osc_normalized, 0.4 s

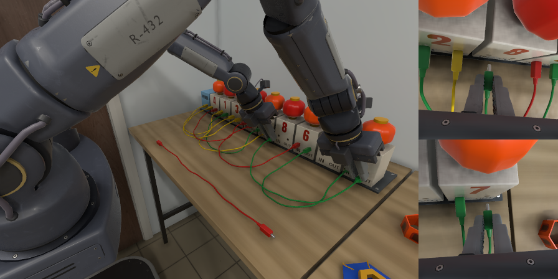R 659 -362 54, 42 -25 -87, 0 -96 27, 11. L 658 -95 51, 43 -25 -87, 0 -96 28, 11. Base. Camera 143 -515 379, 49 74 -46, 82 -57 -5

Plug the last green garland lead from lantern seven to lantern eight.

[0.060, -0.008, 0.000, 0.000, 0.000, 0.000, 1.00, 0.070, 0.017, -0.007, 0.006, -0.011, -0.001, 1.00, 0.000, 0.000, 0.000]
